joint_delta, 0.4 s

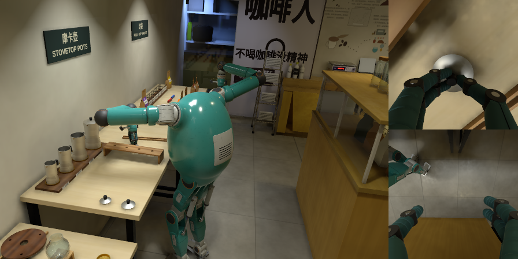R joints 95 137 -75 125 115 -97 65, 196 -491 1107, -1 -1 -100, 58 -82 0, 100, tips 0 -60 145, 12 58 146, -12 58 147. L joints 73 63 -71 119 -98 83 56, 378 190 882, -2 0 -100, 96 -27 -2, 6, tips 0 13 145, 12 -10 147, -12 -10 147. Torso joints 483. Base. Camera -1048 1248 1734, 60 -70 -39, -75 -66 5

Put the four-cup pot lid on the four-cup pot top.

R500500500500500500500501t500499500i500500500m500500500 L521516519509534520496494t500492496i500507497m500508497
